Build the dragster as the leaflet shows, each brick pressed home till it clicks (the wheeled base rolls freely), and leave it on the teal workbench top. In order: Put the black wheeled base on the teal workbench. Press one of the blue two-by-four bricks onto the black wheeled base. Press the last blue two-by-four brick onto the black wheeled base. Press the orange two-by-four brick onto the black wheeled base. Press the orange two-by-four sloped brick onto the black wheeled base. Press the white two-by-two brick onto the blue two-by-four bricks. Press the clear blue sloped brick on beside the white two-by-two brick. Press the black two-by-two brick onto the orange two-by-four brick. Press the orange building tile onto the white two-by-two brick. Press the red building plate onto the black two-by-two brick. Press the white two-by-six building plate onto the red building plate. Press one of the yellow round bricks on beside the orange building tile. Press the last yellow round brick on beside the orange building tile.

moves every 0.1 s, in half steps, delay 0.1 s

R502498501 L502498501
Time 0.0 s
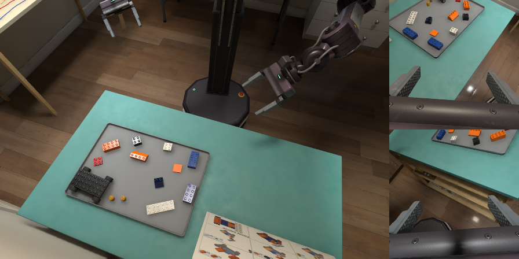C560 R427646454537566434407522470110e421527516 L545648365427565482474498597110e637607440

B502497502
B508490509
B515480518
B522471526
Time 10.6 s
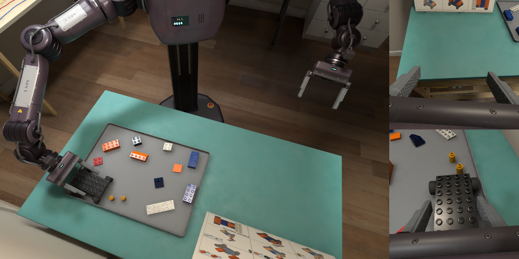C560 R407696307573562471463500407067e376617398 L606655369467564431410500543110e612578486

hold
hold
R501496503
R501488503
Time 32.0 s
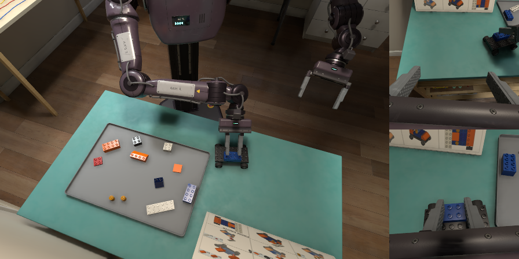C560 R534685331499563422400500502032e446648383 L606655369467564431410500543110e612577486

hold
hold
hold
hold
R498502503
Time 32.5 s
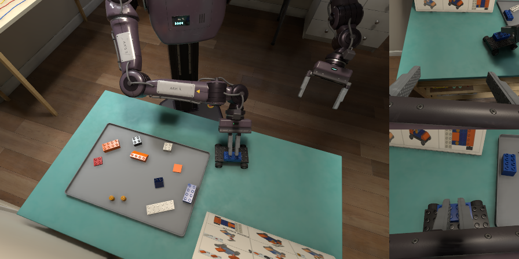C560 R534685331499563422400500502012e446648383 L606655369467564431410500543110e612577486

R498506503
R496508502
R496510502
R497520505503500499500
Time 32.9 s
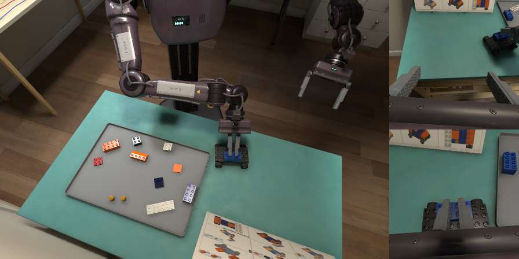C560 R534687331499563422400500502012e446648383 L606655369467564431410500543110e612577486

R497528505504500500500
R494530506504500500500
R491536506506500502500
R494538506
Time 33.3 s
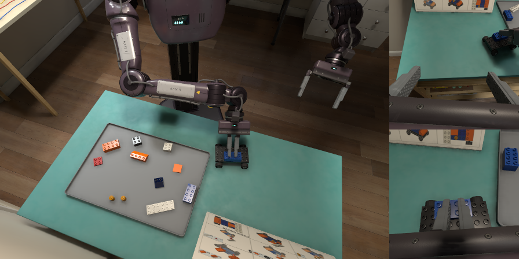C560 R534688332499564423400502503012e446648383 L606655369467564431410500543110e612578486

R494538506
R494538506
hold
hold
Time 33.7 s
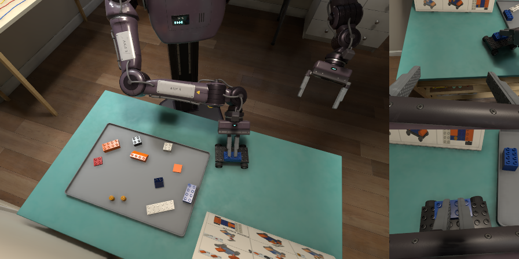C560 R534688332499563423400502503012e446648383 L606655369467564431410500543110e613578486

R493542507
R491548506511498502500
R490550508
R492550509
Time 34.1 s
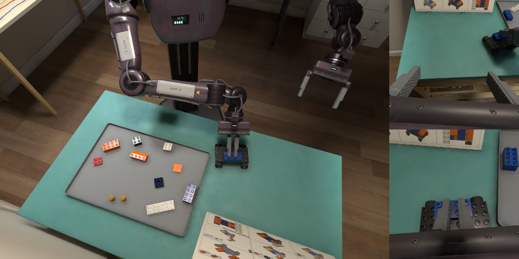C560 R533689331499564423400502503012e446648383 L606655369467564431410500543110e613578486

hold
hold
hold
hold
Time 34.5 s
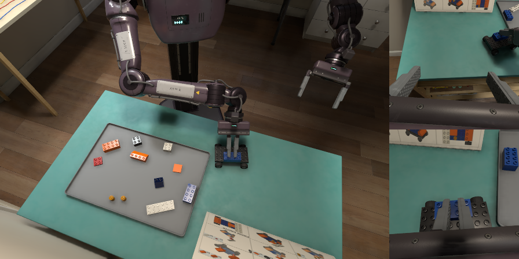C560 R534689331499563423400502503012e446648383 L606655369467564431410500543110e613578486

hold
R498522506505498503500
R501498503501498503500
R502494504
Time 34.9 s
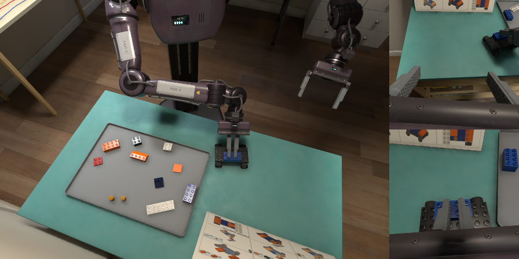C560 R534688331499562422400501502012e446648383 L606655369467564431410500543110e612578486

R498490503502500501500
R497482505
R494474501501498498500
R488472490501488498500
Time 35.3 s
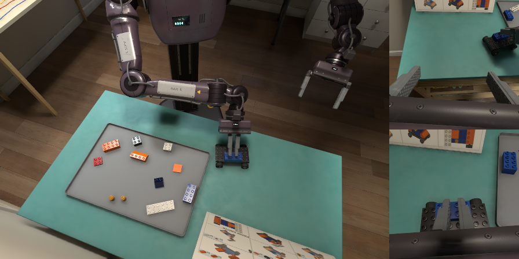C560 R534685332499563422400500502012e445648383 L606655369467564431410500543110e612577487

R476474478500478500540
R466484471498470499540e430492490
R461494468498464499540
R461502468497462501540
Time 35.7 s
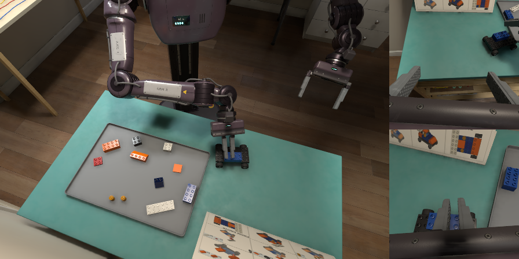C560 R528682325516563424402501480026e431647381 L606655369467564431410500543110e612577486

R463502469498462499540
R463502469500462500536
R461502468500464500500
R461502468498464499500
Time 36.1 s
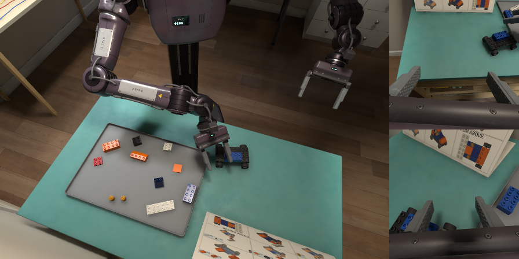C560 R520682318537562431412500453076e414639380 L606655369467564431410500543110e612577486

R460504469498462499500
R460502469499462497500
R462502471499462497500
R462502471498462499500
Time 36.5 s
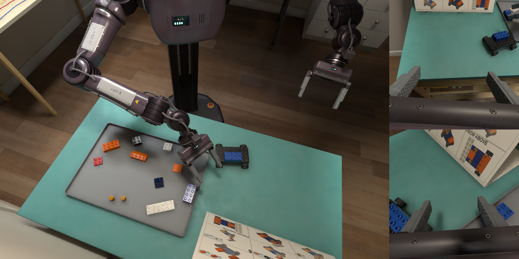C560 R511683310556561444429500430076e403633381 L606655369467564431410500543110e612577486

R461502472500464500500
R458504473501464498500
R459504471499462497500
R460510474500464500500
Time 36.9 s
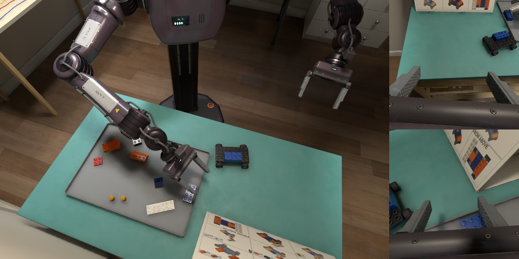C560 R503684304570561462452500413076e400629381 L606655369467564431410500543110e612577486

R465512477500466500500
R474522485501476498500
R484526492499486497500
R491518499
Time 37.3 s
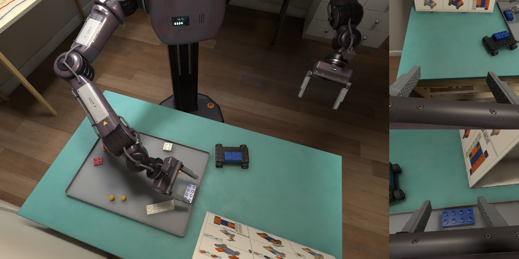C560 R497689299576560476469501405076e403627378 L606655369467564431410500543110e612577486

hold
hold
R499500502
R499502502
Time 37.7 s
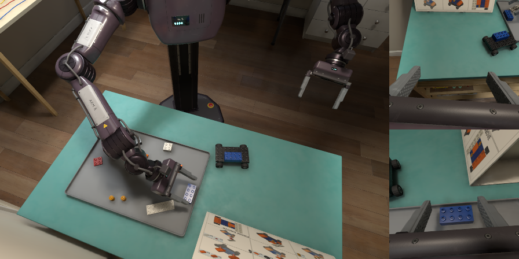C560 R497690299576560476469500405076e404627378 L606655369467564431410500543110e612577487

R499516502
R499532502
R499540502499500502500
R499536502
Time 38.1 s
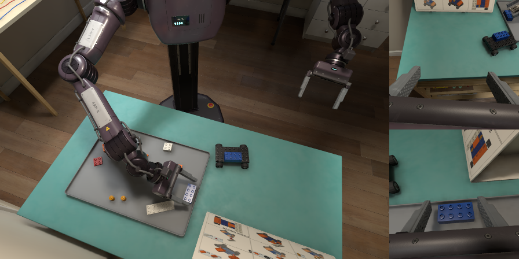C560 R497695299576560476469500405076e405629378 L606655369467564431410500543110e612577486

R497520501
hold
hold
R498498503500500500476
hold
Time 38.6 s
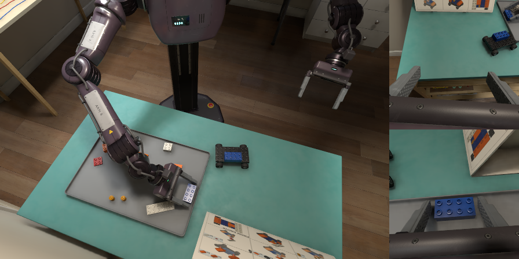C560 R497699299576561476469500405076e407631378 L606655369467564431410500543110e612577486

hold
hold
hold
hold
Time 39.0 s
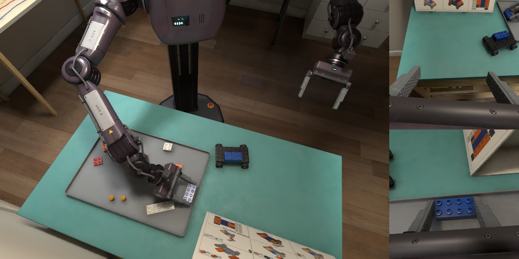C560 R497699299576561476469500405063e407631378 L606655369467564431410500543110e612577486

hold
R498488503
R498478503
R496466502
R500456504500502500500
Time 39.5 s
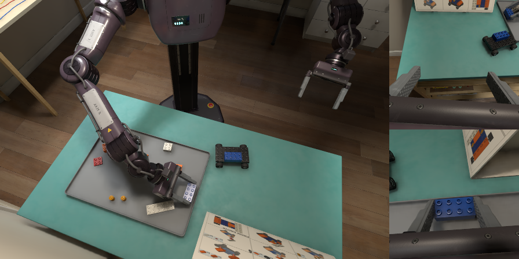C560 R497695299576561475469500405063e405629378 L606655369467564431410500543110e612577486

R510450511500508500500
R519454519500518500500
R529466528500526500500
R535480534500532500500
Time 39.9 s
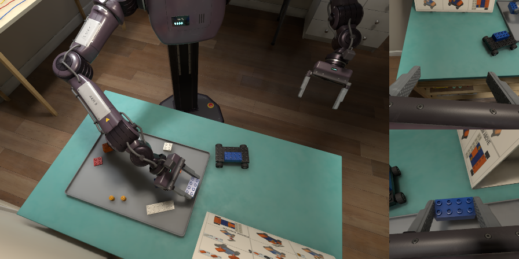C560 R501685303572561466457500409063e400628381 L606655369467564431410500543110e612577486

R535488537501534498500
R535492537501534498500
R535490537498534499500
R535490537498534499500
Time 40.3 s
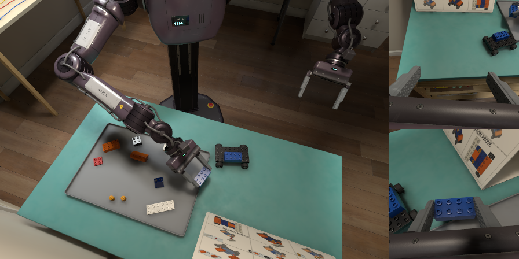C560 R509683311561561449435500424063e400632383 L606655369467564431410500543110e612578486

R533492538500534500500
R534492536500534500500
R533492538500536500500
R534492539500536500500
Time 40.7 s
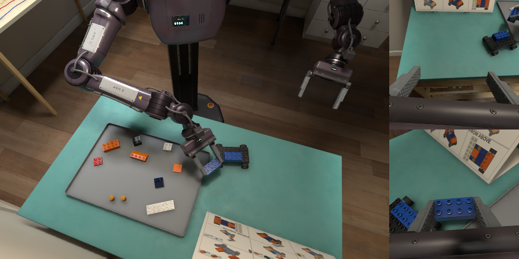C560 R516682318547561436419500441063e405636382 L606655369467564431410500543110e612578486

R533492538499534502500
R532492540499534502500
R532490540500534500500
R532490540500536500500
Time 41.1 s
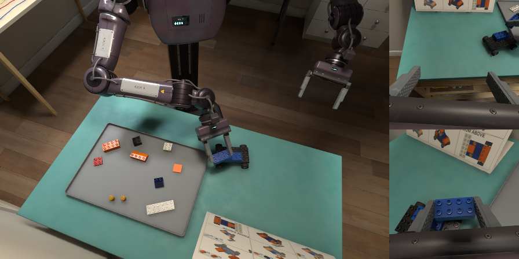C560 R525680328526561425406500467063e422644381 L606655369467564431410500543110e612578486

R532492540500536500500
R532496542500534500500
R531506541500532500500
R528516535500530500500
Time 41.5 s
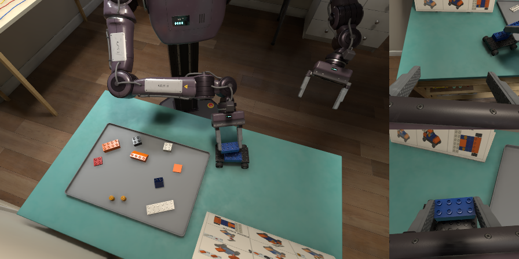C560 R533680337506561421400500493063e440649383 L606655369467564431410500543110e612577486

R516524523499520502500
R505528510500508500500
R500520504
hold
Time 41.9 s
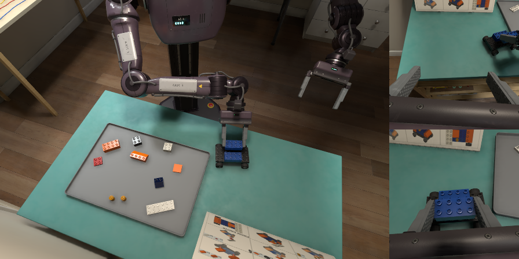C560 R535685340498561421400500503063e446649384 L606655369467564431410500543110e612577486

hold
hold
R498502499
R498506496497502501500
R498510496
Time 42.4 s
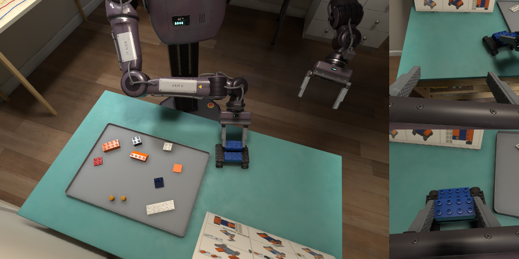C560 R535686339498561421400500503063e447648384 L606655369467564431410500543110e612577486

R498514499500500500500
R497516501
R497514501
R498510499
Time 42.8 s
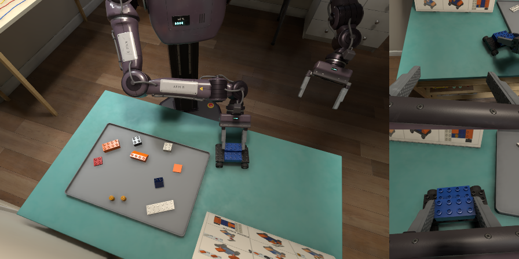C560 R535689339497560420400500503063e447648384 L606655369467564431410500543110e612577486

R499508502
R499506502
R496506502
R495516504503500499500
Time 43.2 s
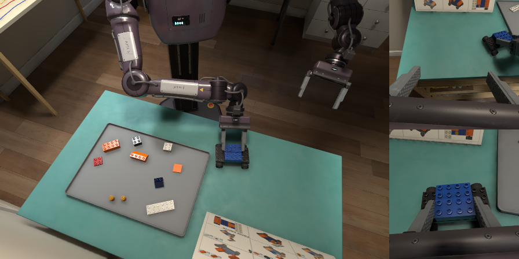C560 R535691339497560420400500503063e447648383 L606655369467564431410500543110e612577486

R495524504504500500500
R494532506506500502500
R494534506509500501500
R494536506
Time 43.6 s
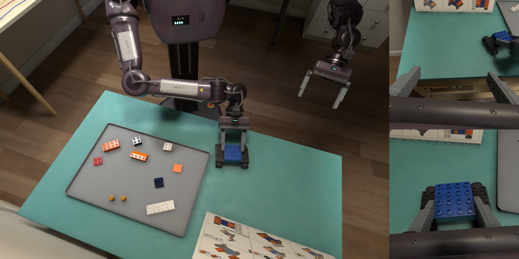C560 R535692339497560420400500503063e447648383 L606655369467564431410500543110e612578486

hold
hold
R496516502503498502500
R499502502499498502510
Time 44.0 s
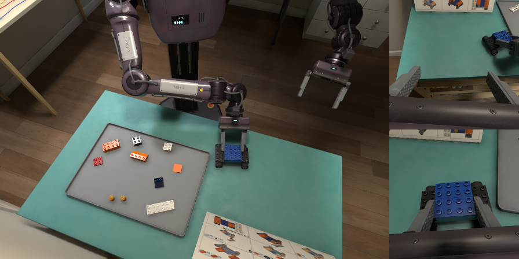C560 R535692339498561420400500503063e447648384 L606655369467564431410500543110e613578486

R499498502499498502509
R497498501
hold
hold
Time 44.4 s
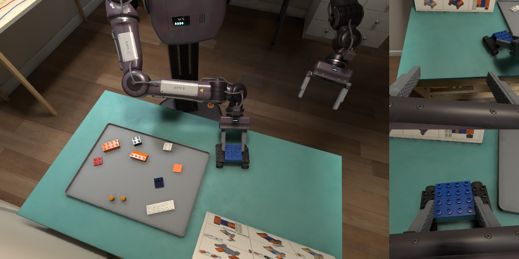C560 R535692339498560420400500503066e447648383 L606655369467564431410500543110e612578486

hold
R499496502
R499490502
R499482502
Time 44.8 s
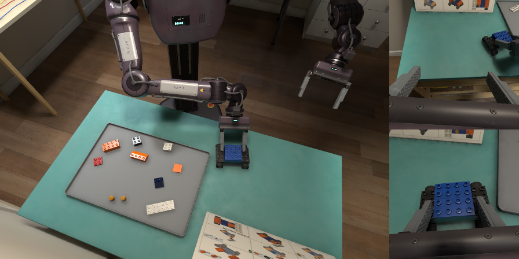C560 R535691339498560420400500502072e447648383 L606655369467564431410500543110e612577486

R497474501
R492468502
R467468503500498500500
R440472504500496500504
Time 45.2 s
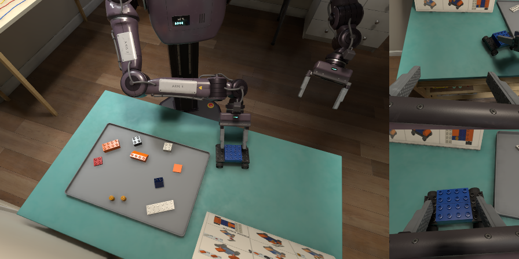C560 R533685339498560420400499502072e443649383 L606655369467564431410500543110e612577486

R416482505503492499500
R403492506503490499500
R399500506502492501500
R400502507502492501500
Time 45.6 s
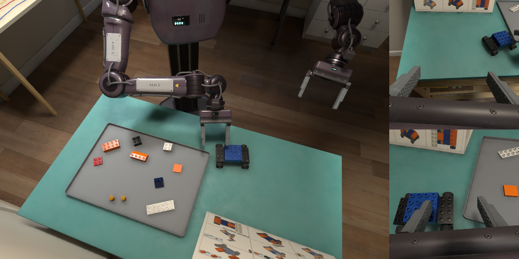C560 R515683340503562421400500496076e427651385 L606655369467564431410500543110e612577486

R400502507503490499500
R400502507503490499500
R397502508502492501500
R399502506502492501500e395454544
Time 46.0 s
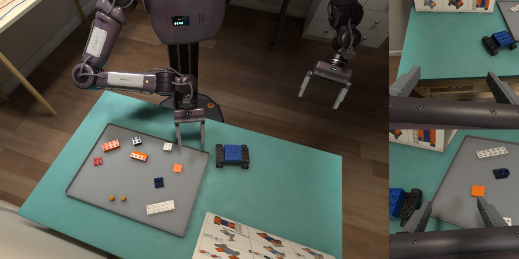C560 R490683341509563423401500488076e397645393 L606655369467564431410500543110e612578486

R399502506502490501500e399440549
R399502509502490501500
R400502507503490499500
R400504507503490499500
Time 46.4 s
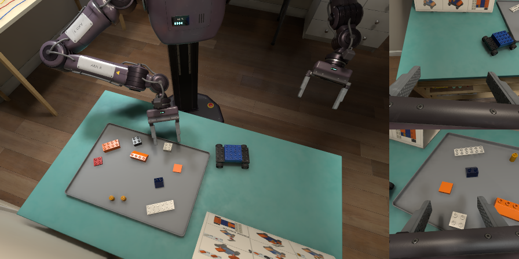C560 R468684342515565425402500480076e375628404 L606655369467564431410500543110e612578486

R397504508502490501500
R397502508502492501500
R397502508502492501500
R397502508502490501500
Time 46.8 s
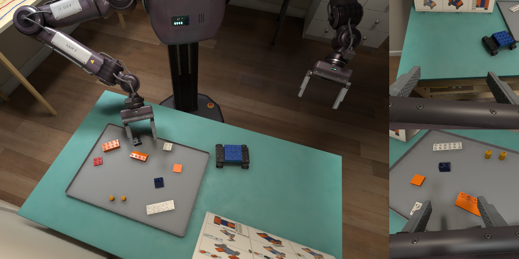C560 R446684344520566427404500473076e363608421 L606655369467564431410500543110e612578486

R400502507503490499500
R400504507503490499500
R405508507502490501500
R415514507502492501500
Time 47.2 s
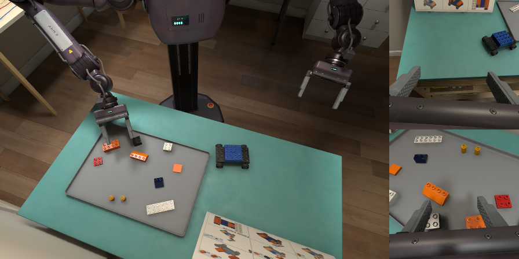C560 R424685345525567430406500466076e361592434 L606655369467564431410500543110e612578486

R440522504502494501500
R467526503 L499498502
R488518504
hold
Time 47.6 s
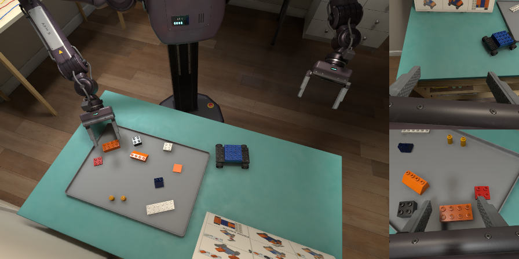C560 R415690345527568432407500463076e361590435 L606655369467564431410500543110e612578486

hold
R499498502
R499502502
R500516500
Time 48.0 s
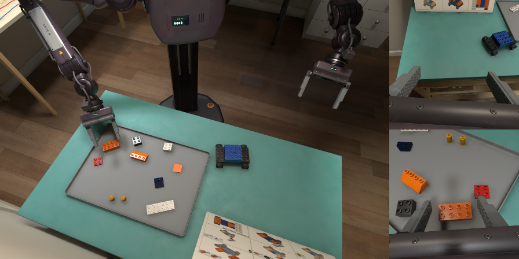C560 R415690345527568432407500463076e361590435 L606655369467564431410500543110e612578486

R502532501
R500538500
R500536500
R502520501
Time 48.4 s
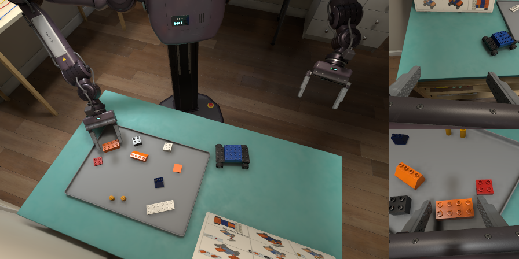C560 R415698345527568432407500463076e361596431 L606655369467564431410500543110e612578486

R501506503
hold
R499498502500500500476
hold
hold
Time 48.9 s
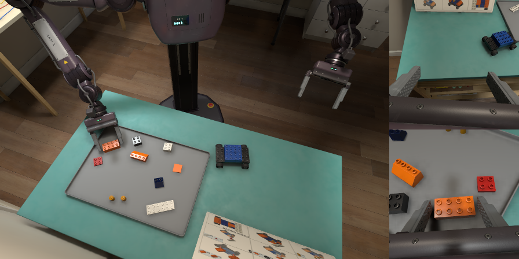C560 R415699345527568432407500463076e361596431 L606655369467564431410500543110e612578486

hold
hold
hold
R501498503
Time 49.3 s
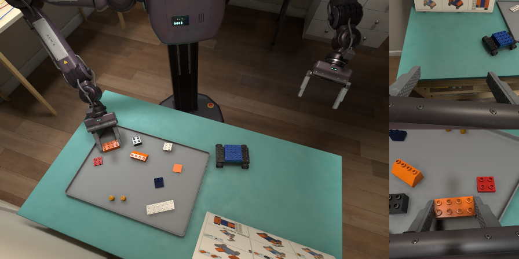C560 R415699345527568432407500463063e361596431 L606655369467564431410500543110e612578486

R500488504
R498478503
R499466502
R503458502501498498500
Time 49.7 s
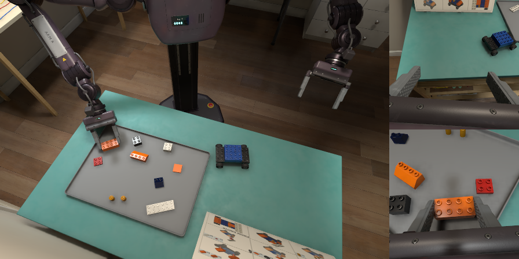C560 R415695345527568432407500463063e361593433 L606655369467564431410500543110e612578486

R524454499501492498500
R550456497500486500500
R575468494500478500500
R594484491500470500500
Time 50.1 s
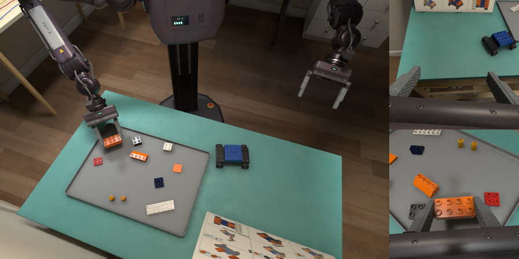C560 R426686344534568435412500453063e361592434 L606655369467564431410500543110e612578486

R603492492500468500500
R603494492500470500500
R603494492500470500500
R600494493500468500500
